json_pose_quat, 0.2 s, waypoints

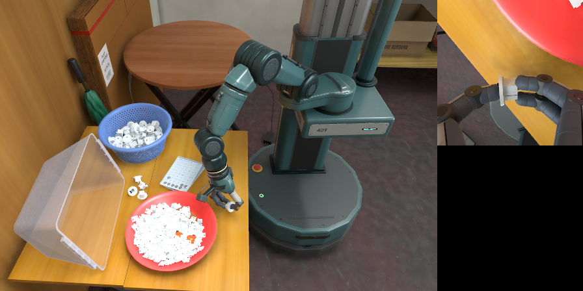R 377 -349 35, 21 24 -95, -61 -73 -31, 12, tips 0 -15 108, 10 11 109, -10 11 109. Camera 924 -391 826, -71 2 -70, 3 100 -1
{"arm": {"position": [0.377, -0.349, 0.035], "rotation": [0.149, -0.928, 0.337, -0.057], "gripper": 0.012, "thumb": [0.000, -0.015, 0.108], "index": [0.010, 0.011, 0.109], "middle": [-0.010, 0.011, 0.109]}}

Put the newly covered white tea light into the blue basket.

{"arm": {"position": [0.328, -0.400, 0.096], "rotation": [0.061, -0.946, 0.309, -0.077], "gripper": 0.000, "thumb": [0.000, -0.011, 0.105], "index": [0.010, 0.008, 0.107], "middle": [-0.010, 0.007, 0.107]}}
